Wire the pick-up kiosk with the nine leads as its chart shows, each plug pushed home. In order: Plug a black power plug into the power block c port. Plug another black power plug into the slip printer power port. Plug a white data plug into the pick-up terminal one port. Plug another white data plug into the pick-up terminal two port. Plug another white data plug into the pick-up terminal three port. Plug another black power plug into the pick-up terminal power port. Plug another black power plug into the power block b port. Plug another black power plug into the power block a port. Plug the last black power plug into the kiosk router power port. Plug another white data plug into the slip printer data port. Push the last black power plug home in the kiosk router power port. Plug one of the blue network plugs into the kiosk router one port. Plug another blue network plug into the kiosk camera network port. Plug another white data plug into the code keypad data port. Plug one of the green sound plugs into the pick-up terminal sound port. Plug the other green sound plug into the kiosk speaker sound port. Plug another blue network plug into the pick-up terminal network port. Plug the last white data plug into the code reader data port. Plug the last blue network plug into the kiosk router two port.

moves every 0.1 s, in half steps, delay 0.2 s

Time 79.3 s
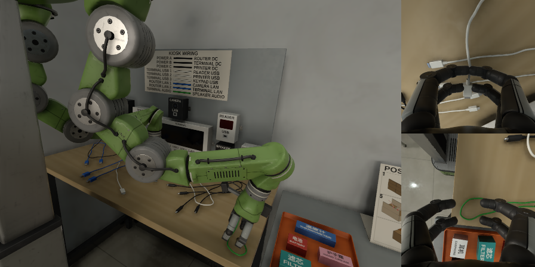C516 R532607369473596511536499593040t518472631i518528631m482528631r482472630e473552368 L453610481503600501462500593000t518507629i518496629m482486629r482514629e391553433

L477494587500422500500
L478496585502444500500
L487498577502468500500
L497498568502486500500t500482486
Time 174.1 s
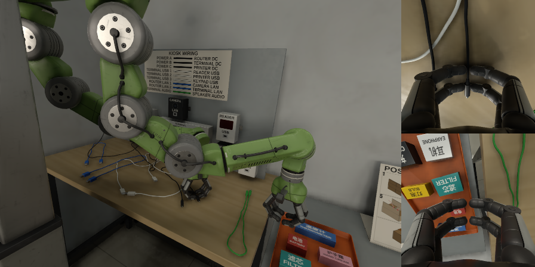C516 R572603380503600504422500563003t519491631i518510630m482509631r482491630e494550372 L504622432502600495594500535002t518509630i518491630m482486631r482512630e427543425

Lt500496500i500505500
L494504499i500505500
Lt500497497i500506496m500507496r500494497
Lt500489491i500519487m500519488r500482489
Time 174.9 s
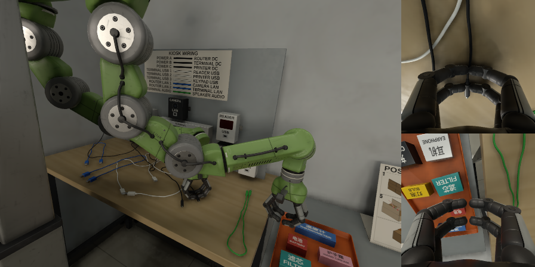C516 R572603380502600504422500563003t519491631i518510630m482509631r482491630e494550372 L504622432502600495594500535000t518506629i518494629m482489629r482510629e427543425

Lt501482486i500527477
hold
hold
hold
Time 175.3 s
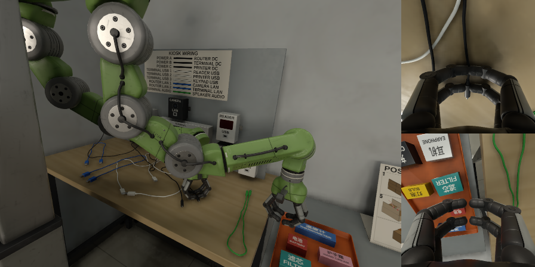C516 R572603380503600504422500563003t519491631i518510630m482509631r482491630e494550372 L503622432502600495594500535000t519505629i518495629m482489629r482510629e427543425

hold
L496498499
L496490499
L498478498
L500464500r500471477
L498456500
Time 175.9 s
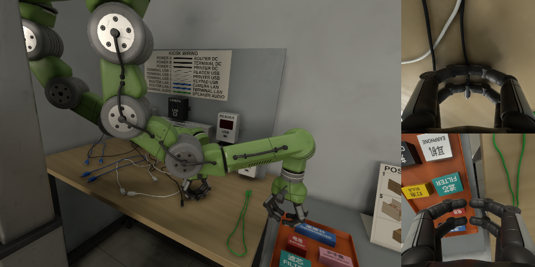C516 R572603380502600504422500563003t519491631i518510630m482509631r482491630e494550372 L503621432502600495594500535000t519505629i518495629m482489629r482510629e427543424

L498456498
L496464499
L498478498
hold
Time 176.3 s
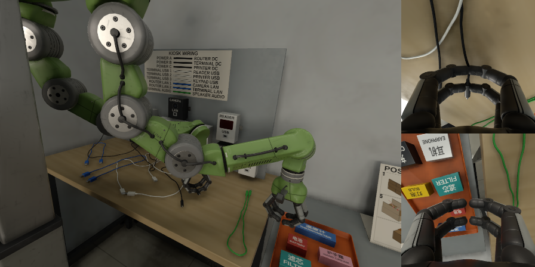C516 R572603380502600504422500563003t519491631i518510630m482509631r482491630e494550372 L503613432502600495594499535000t519505629i518495629m482489629r482510629e425542424

hold
hold
hold
L486498509500498500500
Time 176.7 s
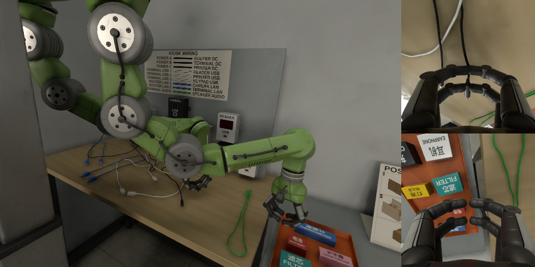C516 R572603380502600504422500563003t519491631i518510630m482509631r482491630e494550372 L503611432502600495594500535000t519505629i518495629m482489629r482510629e426542424

L472498521500494500500
L451498538500486500500
L432498554500478500500
L413500569500470500500
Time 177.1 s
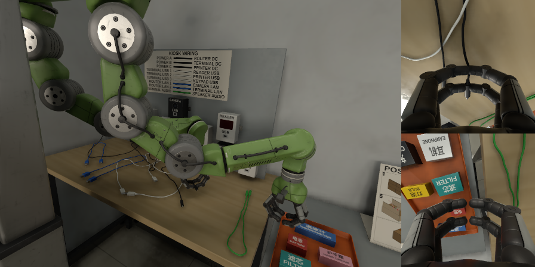C516 R572603380502600504422499563003t519491631i518510630m482509631r482491630e494550372 L498611436502600495592500539000t519505629i518495629m482489629r482510629e421545426

L402498576500464500500
L397498579500458502500
L397500579500454502500
L399500578500450502500
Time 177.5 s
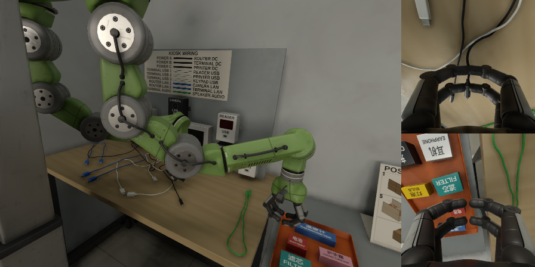C516 R572603380502600504422500563003t519491631i518510630m482509631r482491630e494550372 L477611454504600496576499564000t519505629i518495629m482489629r482510629e404552428

Re502502500 L397500579500446502500e441506503
L399498578501444504500
L398500577501442504500
L398500577500440502500
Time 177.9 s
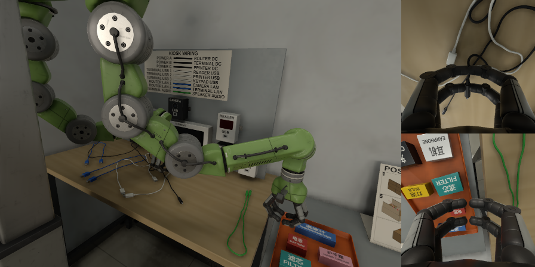C516 R572603380502600504422499563003t519491631i518510630m482509631r482491630e494550372 L459611468505600497551500586000t519505629i518495629m482489629r482510629e391554429

L398500577500440502500
L400498576500438502500
L402498576500438502500
L404500575500438502500
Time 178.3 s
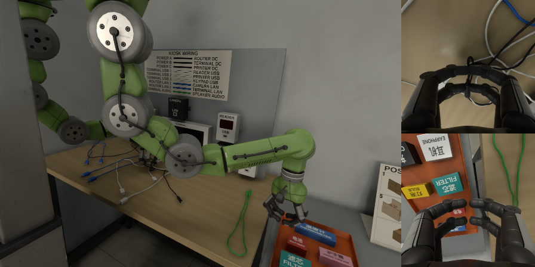C516 R572603380502600504422500563003t519491631i518510630m482509631r482491630e494550372 L436610486505600499504501600000t519505629i518495629m482489629r482510629e383555429

L404500575501440504500
L405498577501440504500
L405496579500442502500
L407498577500444502500
